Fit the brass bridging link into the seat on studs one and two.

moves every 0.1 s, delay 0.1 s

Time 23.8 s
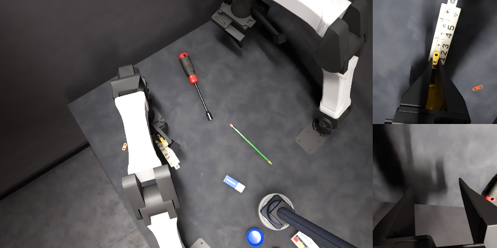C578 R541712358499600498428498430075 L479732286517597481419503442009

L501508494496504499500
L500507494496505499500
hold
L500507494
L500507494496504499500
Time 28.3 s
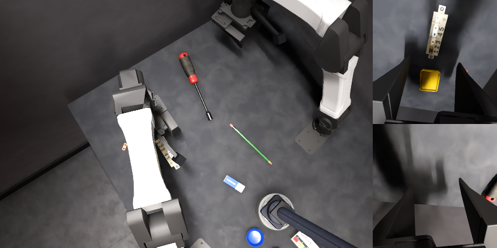C578 R541712358499600498428498430075 L479717281507600495417503444075

hold
hold
hold
hold
hold
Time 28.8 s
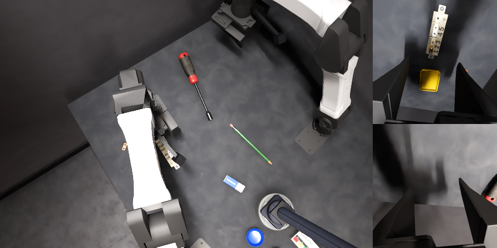C578 R541712358499600498428498430075 L479717281507600495417503444075

done
